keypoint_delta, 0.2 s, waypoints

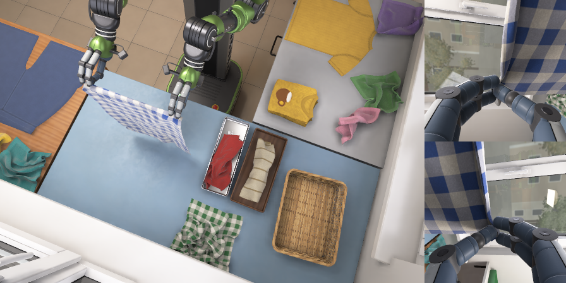R -371 770 369, -35 12 -93, -5 -99 -11, 0, tips 0 -6 143, 12 6 144, -12 7 144. L -102 769 269, -35 12 -93, 4 99 12, 0, tips 0 6 142, 12 -3 144, -12 -5 144. Base. Camera 1268, 1 97 23, 100 -1 0

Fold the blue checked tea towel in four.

R500500500t500514493i500490495m500489495 L500500500t500487493i500510495m500510495
